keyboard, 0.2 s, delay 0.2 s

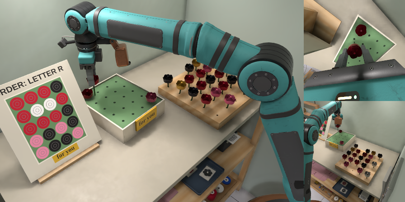R -210 540 797, 0 100 0, -6 0 100, 40. Camera 1515, 0 63 78, 100 -1 0

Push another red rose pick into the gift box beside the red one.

> f22 x4
